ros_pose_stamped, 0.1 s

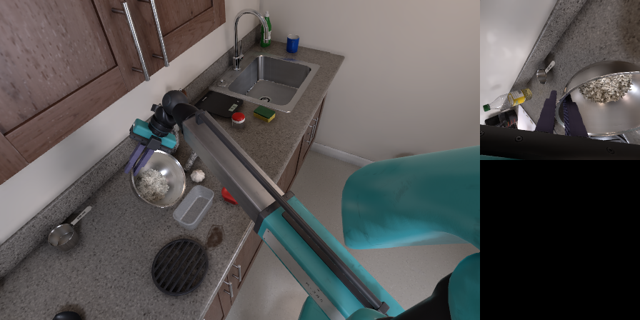R 212 842 218, -57 39 -72, 45 -59 -67, 15. Camera -113 264 875, 59 33 -74, 47 -88 -2
pose: {position: {x: 0.2120, y: 0.8425, z: 0.2176}, orientation: {x: -0.866, y: -0.335, z: 0.207, w: 0.308}}
gripper: {position: 0.0146}

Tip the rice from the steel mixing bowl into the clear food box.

pose: {position: {x: 0.2183, y: 0.8113, z: 0.2340}, orientation: {x: -0.844, y: -0.342, z: 0.189, w: 0.368}}
gripper: {position: 0.0000}
